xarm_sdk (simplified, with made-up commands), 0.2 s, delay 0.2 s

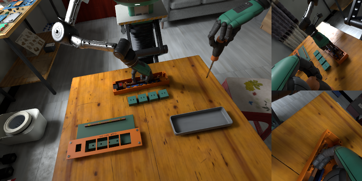R 347 -73 710, 1 -21 -98, -5 98 -21, 47, tips 15 16 125, 24 79 125, 6 78 126, -10 40 66, -21 39 59. L 440 224 928, 4 -4 -100, 12 99 -3, 24, tips 14 -27 124, 23 -65 125, 6 -67 126, -10 -43 56, -21 -38 54. Base. Camera 856 -111 1237, -64 1 -77, 13 99 -10
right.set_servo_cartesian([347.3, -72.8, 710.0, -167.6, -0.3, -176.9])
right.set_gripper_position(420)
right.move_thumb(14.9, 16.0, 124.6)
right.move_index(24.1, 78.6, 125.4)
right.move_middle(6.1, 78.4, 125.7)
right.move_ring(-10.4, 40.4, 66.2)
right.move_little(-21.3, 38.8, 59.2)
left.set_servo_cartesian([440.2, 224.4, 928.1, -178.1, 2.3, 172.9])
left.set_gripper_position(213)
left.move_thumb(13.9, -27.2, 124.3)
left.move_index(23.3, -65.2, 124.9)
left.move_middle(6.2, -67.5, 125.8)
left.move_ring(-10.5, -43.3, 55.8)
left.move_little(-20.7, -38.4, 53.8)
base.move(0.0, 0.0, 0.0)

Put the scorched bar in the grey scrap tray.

right.set_servo_cartesian([347.5, -72.5, 737.3, -167.5, -0.3, -177.0])
right.set_gripper_position(421)
right.move_thumb(15.0, 16.2, 124.6)
right.move_index(23.7, 78.0, 125.4)
right.move_middle(7.0, 79.4, 125.7)
right.move_ring(-10.6, 40.5, 66.3)
right.move_little(-21.8, 39.7, 58.7)
left.set_servo_cartesian([440.0, 224.5, 928.6, -178.1, 2.3, 173.0])
left.set_gripper_position(83)
left.move_thumb(16.9, -54.4, 115.1)
left.move_index(21.6, -53.6, 120.9)
left.move_middle(5.7, -52.2, 119.9)
left.move_ring(-10.6, -43.4, 55.5)
left.move_little(-19.8, -38.4, 54.0)
